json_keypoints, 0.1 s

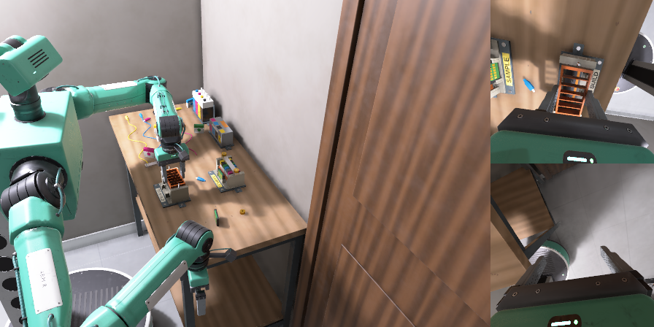R 440 -405 32, 0 0 -100, 0 -100 0, 110. L 438 81 74, 0 0 -100, -99 -17 0, 53. Base. Camera 353 -1123 961, 23 79 -57, 97 -26 3
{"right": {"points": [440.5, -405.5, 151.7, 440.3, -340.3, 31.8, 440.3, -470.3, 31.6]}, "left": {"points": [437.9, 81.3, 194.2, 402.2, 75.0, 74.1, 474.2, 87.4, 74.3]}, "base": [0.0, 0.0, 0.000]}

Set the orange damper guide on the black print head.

{"right": {"points": [440.5, -405.2, 151.7, 440.3, -340.2, 31.7, 440.4, -470.2, 31.6]}, "left": {"points": [438.0, 81.3, 188.5, 405.4, 75.4, 68.4, 471.5, 86.7, 68.6]}, "base": [0.0, -0.2, 0.000]}
